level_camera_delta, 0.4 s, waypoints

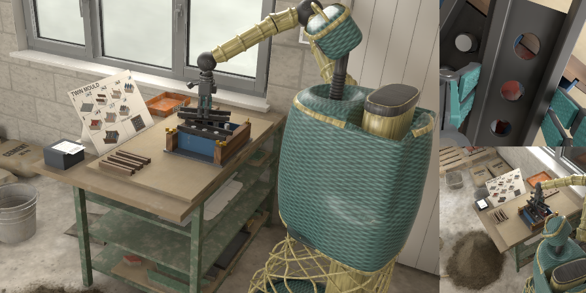R -31 745 1907, -1 100 0, 11 0 99, 80. Base. Camera 1654, 2 43 90, 100 -5 0

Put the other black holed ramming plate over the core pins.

R554505499500540499490 B500500500
